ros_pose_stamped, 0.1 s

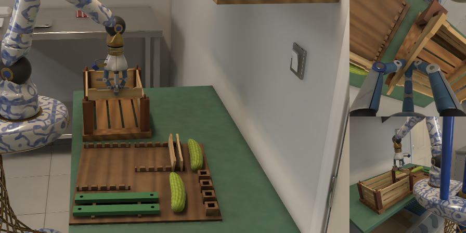R 413 43 198, -2 -1 -100, -2 100 -1, 2, tips 0 -13 145, 5 5 142, -5 5 142. Base. Camera 345 -1760 956, 15 89 -43, 99 -15 2
pose: {position: {x: 0.4130, y: 0.0429, z: 0.1984}, orientation: {x: 0.008, y: -1.000, z: 0.005, w: 0.009}}
gripper: {position: 0.0025}
thumb: {thumb_x: 0.0000, thumb_y: -0.0129, thumb_z: 0.1449}
index: {index_x: 0.0048, index_y: 0.0053, index_z: 0.1425}
middle: {middle_x: -0.0055, middle_y: 0.0053, middle_z: 0.1424}
base: {forward: 0.0000, left: 0.0000, turn_left: 0.000}

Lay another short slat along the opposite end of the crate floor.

pose: {position: {x: 0.4131, y: 0.0430, z: 0.1912}, orientation: {x: 0.007, y: -1.000, z: 0.005, w: 0.009}}
gripper: {position: 0.0134}
thumb: {thumb_x: 0.0000, thumb_y: 0.0091, thumb_z: 0.1311}
index: {index_x: -0.0159, index_y: -0.0089, index_z: 0.1252}
middle: {middle_x: 0.0152, middle_y: -0.0089, middle_z: 0.1252}
base: {forward: 0.0000, left: 0.0001, turn_left: 0.000}
